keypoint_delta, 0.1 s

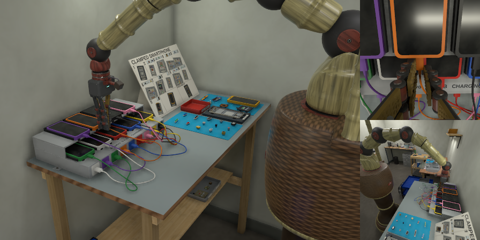R -275 548 1205, 1 100 0, 48 -1 88, 11. Base. Camera 662, 0 40 91, 100 -1 0

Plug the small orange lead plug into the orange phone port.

R500499501502499511491499491 B500500500
